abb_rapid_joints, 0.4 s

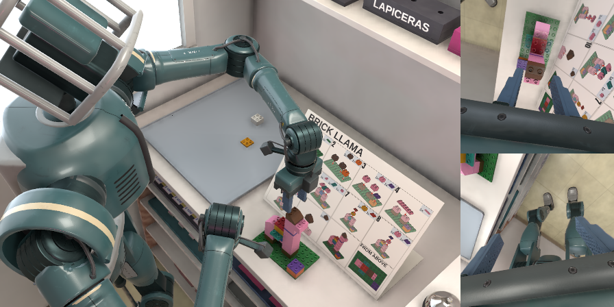R joints 50 38 -59 132 -106 98 -95, 298 -77 215, -7 26 -96, -5 -96 -26, 110. L joints 84 27 -91 94 -95 87 -158, 468 87 210, -1 0 -100, 71 71 0, 42. Torso joints 490. Base. Camera 347 -661 1120, -3 70 -71, 100 3 -1
T_ROB_R: MoveAbsJ [49.9,38.0,-59.2,132.2,-105.6,97.6,-94.8], vmax, fine, tool0;
T_ROB_R: g_MoveTo 110.0;
T_ROB_L: MoveAbsJ [84.0,27.5,-90.5,94.1,-95.4,87.4,-158.3], vmax, fine, tool0;
T_ROB_L: g_MoveTo 42.1;
Set_torso [489.7];
Set_base [0.0,0.0,0.0];

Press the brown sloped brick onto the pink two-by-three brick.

T_ROB_R: MoveAbsJ [49.8,38.1,-59.2,132.2,-105.6,97.6,-94.9], vmax, fine, tool0;
T_ROB_L: MoveAbsJ [86.8,42.8,-87.7,106.3,-91.6,90.9,-154.9], vmax, fine, tool0;
Set_base [-0.2,-0.1,0.0];
